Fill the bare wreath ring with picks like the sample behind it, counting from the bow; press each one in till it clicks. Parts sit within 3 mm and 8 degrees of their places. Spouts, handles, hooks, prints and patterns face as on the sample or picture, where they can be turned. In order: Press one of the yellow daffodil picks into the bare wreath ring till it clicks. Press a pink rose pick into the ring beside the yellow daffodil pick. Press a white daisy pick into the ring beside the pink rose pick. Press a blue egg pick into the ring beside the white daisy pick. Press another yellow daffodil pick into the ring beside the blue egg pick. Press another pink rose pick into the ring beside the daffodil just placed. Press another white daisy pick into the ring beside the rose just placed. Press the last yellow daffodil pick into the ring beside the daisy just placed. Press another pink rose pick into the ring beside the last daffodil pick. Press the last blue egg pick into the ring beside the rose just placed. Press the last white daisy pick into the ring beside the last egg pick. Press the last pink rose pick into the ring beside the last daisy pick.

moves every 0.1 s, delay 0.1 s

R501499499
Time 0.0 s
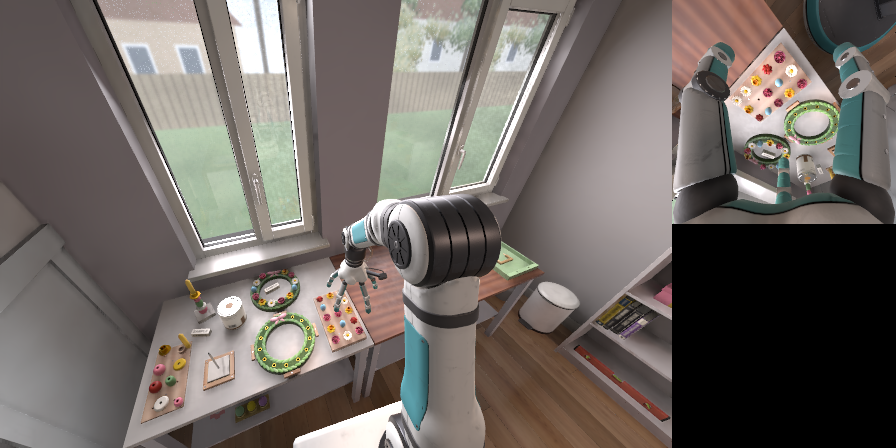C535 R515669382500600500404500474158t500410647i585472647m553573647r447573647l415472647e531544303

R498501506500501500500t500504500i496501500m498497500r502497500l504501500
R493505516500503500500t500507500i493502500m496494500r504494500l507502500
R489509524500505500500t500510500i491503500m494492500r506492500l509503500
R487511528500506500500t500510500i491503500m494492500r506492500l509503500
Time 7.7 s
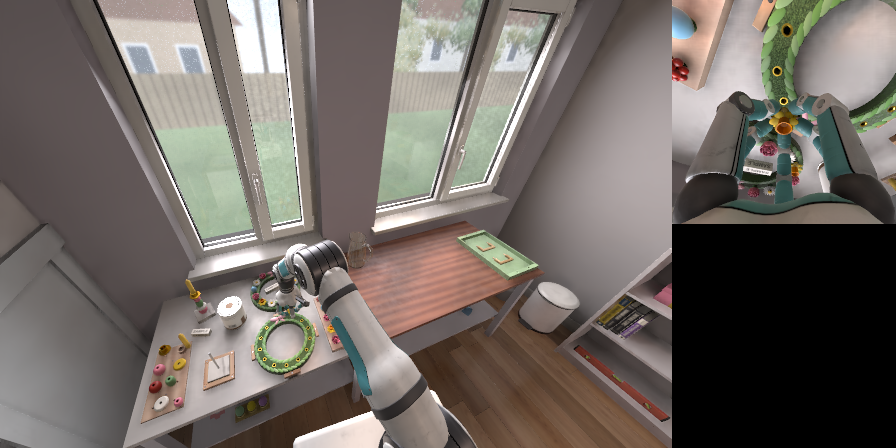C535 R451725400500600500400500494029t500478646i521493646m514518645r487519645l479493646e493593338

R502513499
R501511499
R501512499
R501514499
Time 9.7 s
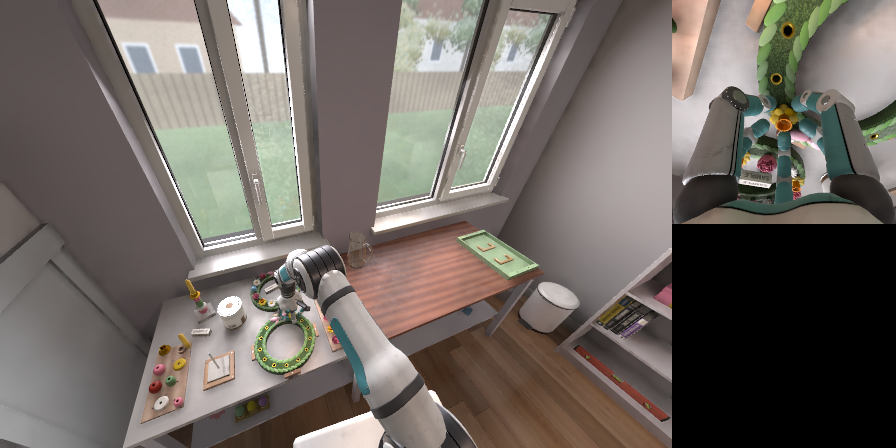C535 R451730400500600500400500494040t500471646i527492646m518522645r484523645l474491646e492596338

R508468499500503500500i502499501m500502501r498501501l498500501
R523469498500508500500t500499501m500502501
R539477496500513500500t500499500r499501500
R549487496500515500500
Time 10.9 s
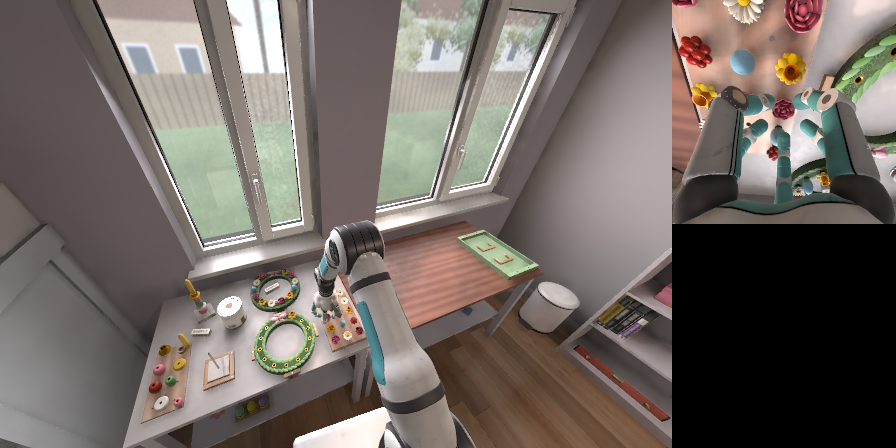C535 R490728396500600500408500539044t500470647i529491647m518524646r482525646l472491647e511582341

R501513499
R501506499
hold
Rr499500501
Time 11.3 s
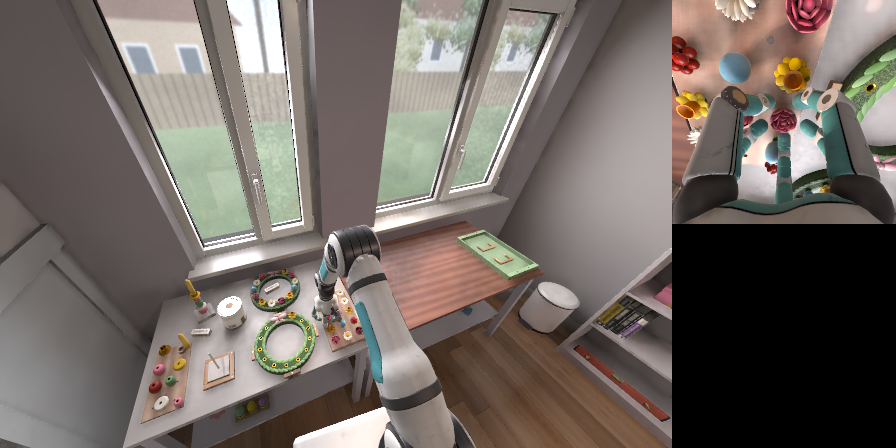C535 R490732396500600500408500539044t500470646i529491647m518524646r483525646l472491647e511585343

hold
Rt500502500i498501500m499499501r500499501l502501500
R501500500t500505500i495502500m497497500r502496500l505502500
Ri495502500m497496500r503495500
R501500500t500505500i494502500m497495500r503495500l505501500
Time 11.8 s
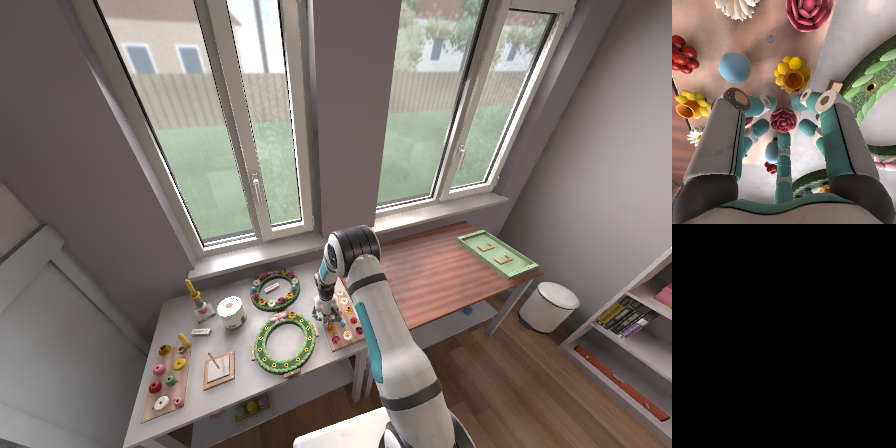C535 R490732397500600500408500539037t500474647i525492647m516522647r484522647l475492647e511585343

Rt500505500i494501500m497496500r503495500l505501500
Rt500505500i494501500m497496500r504495500l505502500
R500498500t500501500i499500499m497495500r504495499l501500499
R500493500t500505498i491503496m495494497r505493496l508502496
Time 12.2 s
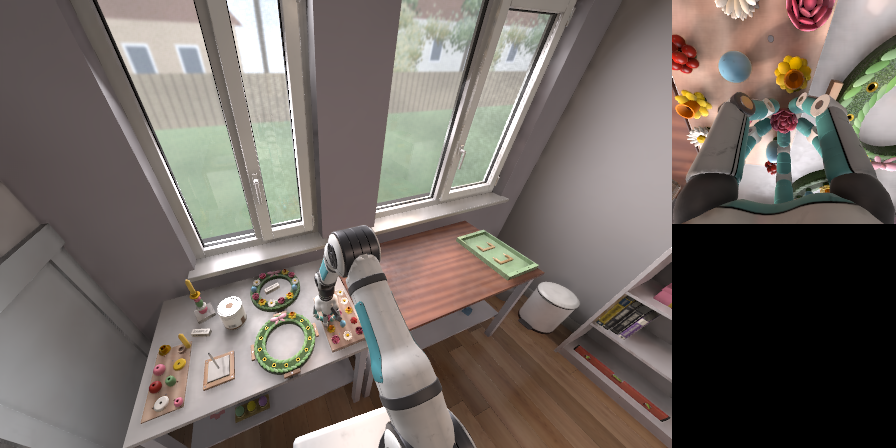C535 R490732397500600500408500539030t500477647i522493648m514519648r487518648l477493648e510585343

R501485499t500514492i479507487m488484488r512484488l521506488
R501475499t500522487i469510479m482476480r518476480l530510480
R497469499t500523486i468511478m482475479r519475479l531511479
R482470499l531510479
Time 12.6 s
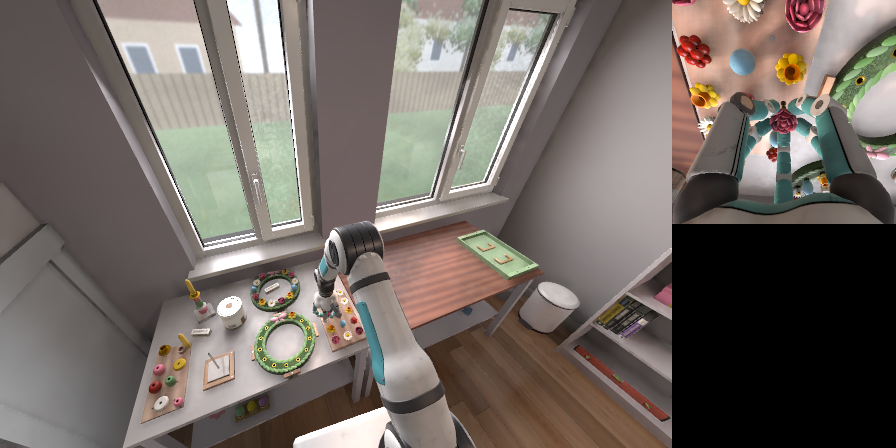C535 R490723397500600500408500539026t500479646i520493646m512517646r488517646l479493646e511579339

R466476498500499500500i469510479r518475479
R455486498500498500500
R452496498500498500500
R457506497
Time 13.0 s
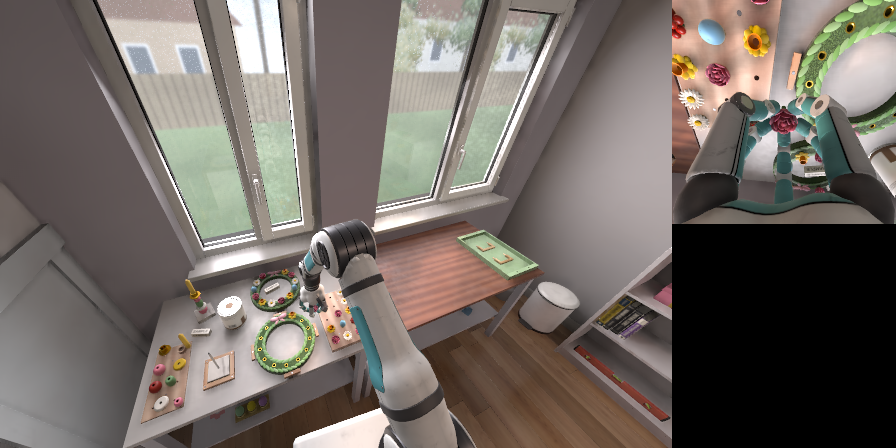C535 R471717396500600500407500537026t500479646i520493646m512517646r488517646l479493646e503578335

R467511498500499500500
R482514498
R494514499
R500508500
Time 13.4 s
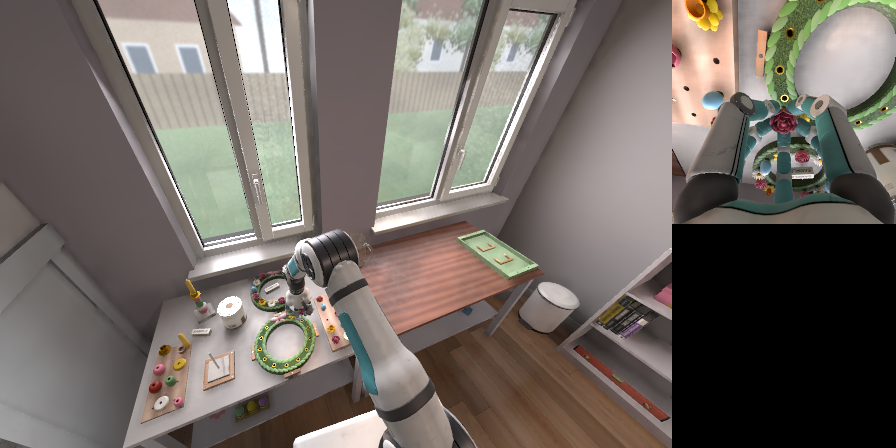C535 R462723395501600500407501536026t500479646i520493646m512517646r488517646l479493646e498585336

hold
R501499499m484475479
R501499499500500501500
hold
